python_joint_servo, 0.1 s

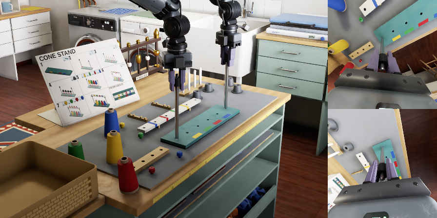R joints 60 46 -106 130 -72 -40 91, 222 -190 226, 0 0 -100, -98 19 0, 24. L joints 77 35 -126 130 -61 -35 -43, 223 171 226, 0 0 -100, -67 -74 0, 24. Torso joints 712. Base. Camera -615 1397 742, 55 -75 -37, -81 -59 -1
right.servo_j([1.051, 0.809, -1.856, 2.271, -1.262, -0.695, 1.596])
right.gripper.move(0.024)
left.servo_j([1.338, 0.608, -2.198, 2.270, -1.063, -0.617, -0.746])
left.gripper.move(0.024)
torso.move(0.712)
base.move(0.000, 0.000, 0.000)

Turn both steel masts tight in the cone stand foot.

right.servo_j([1.038, 0.812, -1.843, 2.270, -1.268, -0.700, 1.879])
right.gripper.move(0.018)
left.servo_j([1.354, 0.606, -2.219, 2.276, -1.038, -0.620, -1.222])
left.gripper.move(0.018)
